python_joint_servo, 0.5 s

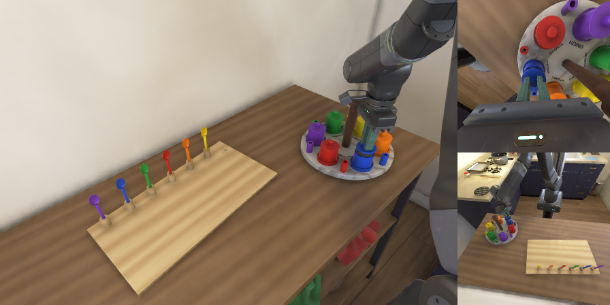R joints 31 43 84 0 53 87, 465 -322 103, 0 0 -100, 88 -47 0, 14. Torso joints 503. Base. Camera 99 313 631, 68 -36 -64, -52 -85 -7
arm.servo_j([0.545, 0.744, 1.475, -0.002, 0.923, 1.515])
arm.gripper.move(0.014)
torso.move(0.503)
base.move(0.000, 0.000, 0.000)

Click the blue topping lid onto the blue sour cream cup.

arm.servo_j([0.541, 0.762, 1.482, -0.002, 0.897, 1.519])
arm.gripper.move(0.000)
